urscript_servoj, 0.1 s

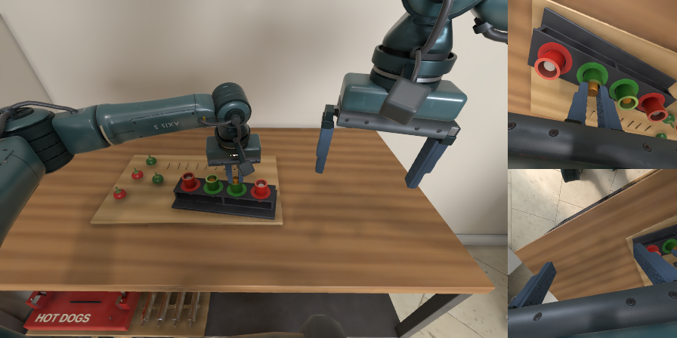R joints 114 27 -88 104 -66 97 -101, 387 -66 273, 0 0 -100, 0 100 0, 110. L joints 84 39 -84 99 -106 91 -99, 507 171 100, 18 7 -98, -36 93 0, 14. Torso joints 384. Base. Camera 112 22 481, 74 19 -65, 25 -97 0
servoj([1.9882, 0.4765, -1.5344, 1.8140, -1.1526, 1.6965, -1.7700]) # right
rq_move(0) # right
servoj([1.4577, 0.6735, -1.4702, 1.7326, -1.8487, 1.5872, -1.7309]) # left
rq_move(222) # left
set_torso([0.384])
set_base([0.000, 0.000, 0.0000])

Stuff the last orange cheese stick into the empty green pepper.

servoj([1.4572, 0.6738, -1.4701, 1.7316, -1.8490, 1.5856, -1.7321]) # left
rq_move(223) # left
set_base([0.000, 0.000, 0.0001])
